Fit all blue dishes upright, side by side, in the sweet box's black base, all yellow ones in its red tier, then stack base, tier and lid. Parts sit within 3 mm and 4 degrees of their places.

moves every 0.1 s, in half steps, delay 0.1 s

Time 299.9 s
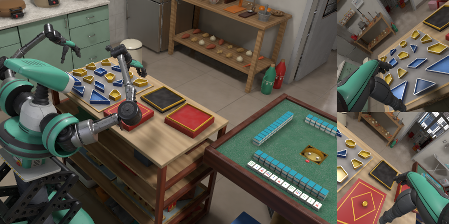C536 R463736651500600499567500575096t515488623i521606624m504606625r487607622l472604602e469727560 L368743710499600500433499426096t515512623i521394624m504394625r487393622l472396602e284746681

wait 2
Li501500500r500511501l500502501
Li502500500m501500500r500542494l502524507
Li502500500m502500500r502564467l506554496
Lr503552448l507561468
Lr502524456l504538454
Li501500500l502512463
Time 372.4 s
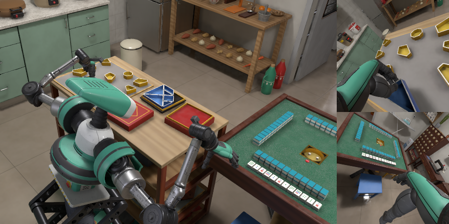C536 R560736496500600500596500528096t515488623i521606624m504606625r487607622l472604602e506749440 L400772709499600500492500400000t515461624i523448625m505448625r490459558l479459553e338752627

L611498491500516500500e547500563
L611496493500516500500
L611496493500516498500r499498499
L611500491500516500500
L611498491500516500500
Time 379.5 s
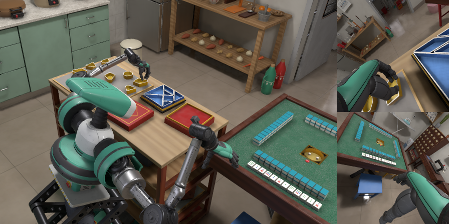C536 R560736496500600500596500528096t515488623i521606624m504606625r487607622l472604602e506749440 L473780729499600500433500426014t515468624i524439625m507439625r490460566l479461559e390753663

L397498552500496498500
L397498550
L397498550500496500500
L397500550
L402502547500496500500
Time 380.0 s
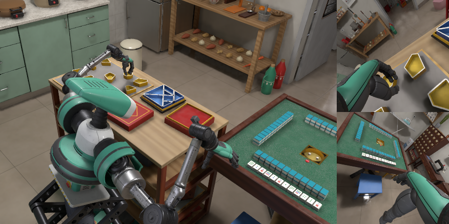C536 R560736496500600500596500528096t515488623i521606624m504606625r487607622l472604602e506749440 L446780743500600500435500424014t515468624i524439625m507439625r490460566l479461559e379753661

L407506544500496500500
L424514536500496500500
L443522528
L469516515
L489506507
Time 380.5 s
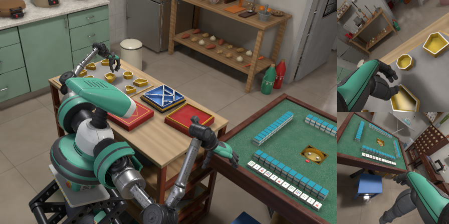C536 R560736496500600500596500528096t515488623i521606624m504606625r487607622l472604602e506749440 L424783753501600500437500422014t515468624i524439625m507439625r490460566l479461559e377753660

hold
hold
hold
hold
L500512500500498500500
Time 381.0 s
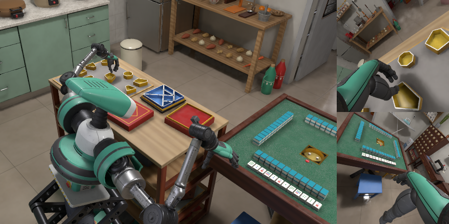C536 R560736496500600500596500528096t515488623i521606624m504606625r487607622l472604602e506749440 L423784754500600500437500422014t515468624i524439625m507439625r490460566l479461559e377753660

L498524500500498502500
L498534500500498502500
L500534500
L500524500
hold
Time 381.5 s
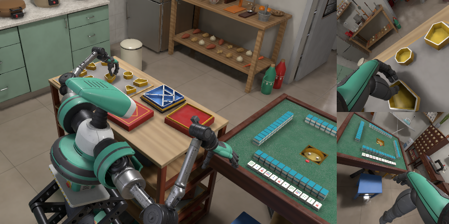C536 R560736496500600500596500528096t515488623i521606624m504606625r487607622l472604602e506749440 L423791754499600500438500421014t515468624i524439625m507439625r490460566l479461559e376754659

hold
Lt500497500i500502500m500503500
Lt500495500i500504500m500505500
Li500504500m500505500
Lt500495500i500505500m500505500
Lt500496500i500505500m500505500
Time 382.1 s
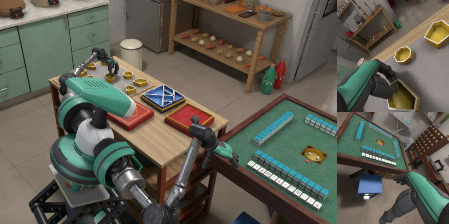C536 R560736496500600500596500528096t515488623i521606624m504606625r487607622l472604602e506749440 L423791754500600500438500421006t515464624i524442625m507443625r490460566l479461559e375754659

Lt500496500i500505500m500506500
L500494500t500499500m500501500
L500472500t500493498i499502499m499503498r500500499e502488500
L505448495t501487495i498504498m499505497r500500497l500500498
L524436480t502483493i498505497m499507496
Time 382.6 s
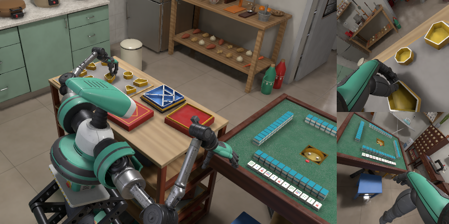C536 R560736496500600500596500528096t515488623i521606624m504606625r487607622l472604602e506749440 L423789754500600500438500421000t515462625i524447626m507446626r490460566l479461559e376753659

L549440464r500500497l501500497
L571456451i499508497m499508496r500500497
L585476443r500500497l501499498
L592490438498500500500r500500497l500500498
L594494435
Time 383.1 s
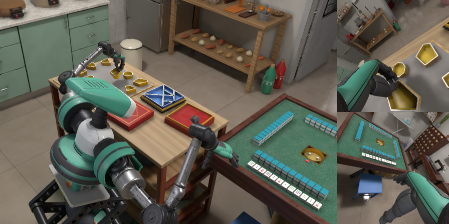C536 R560736496500600500596500528096t515488623i521606624m504606625r487607622l472604602e506749440 L436777745499600500438500421000t515460624i524446625m506447625r490460561l479460556e375751659

L594496435498500500500r500500497l500500498
L592498436
L592496436498500500500
L592496436t501484494r500499499l500499498e540496511
L594496437498500500500e545494510
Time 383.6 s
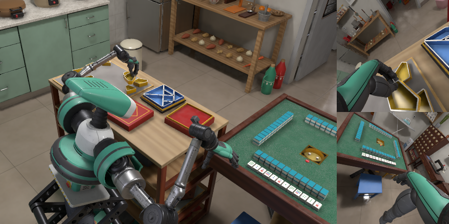C536 R560736496500600500596500528096t515488623i521606624m504606625r487607622l472604602e506749440 L461776728499600499439499421000t515460624i524447625m505447625r491460558l479460553e381752661

L592496436
L592496436r499499499l500499499
L592498436
L594496435498500500500
L592496436r500498499
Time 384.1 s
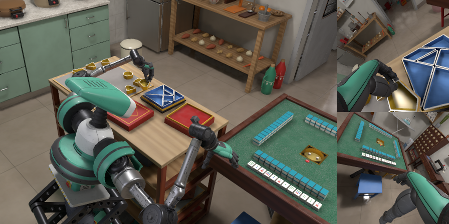C536 R560736496500600500596500528096t515488623i521606624m504606625r487607622l472604602e506749440 L485776712499600499439498421000t515460624i524447625m505447625r490459557l478459551e394752664

L592494436e576490499
L592496436e577488495
L592496436500500502500e582490489
L592496436e584492483
L592496436e583490477
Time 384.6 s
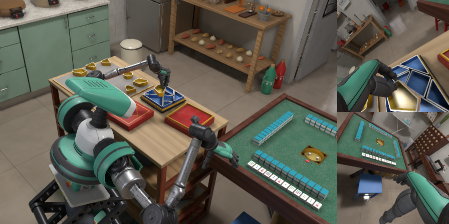C536 R560736496500600500596500528096t515488623i521606624m504606625r487607622l472604602e506749440 L509775695498600498439497421000t515460624i524447625m505447625r490457556l478458551e414750663

L592494436
L592496436
L592498436498500500500
L588500439
L581504442
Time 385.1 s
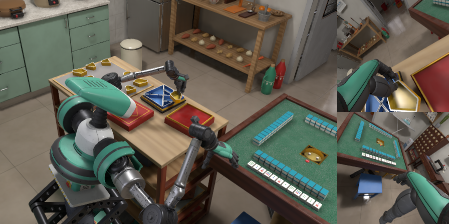C536 R560736496500600500596500528096t515488623i521606624m504606625r487607622l472604602e506749440 L533774679497600497439495421000t515460624i524447625m505447625r490457556l478458551e437748654

L565512454
L549522464
L527518482
hold
hold
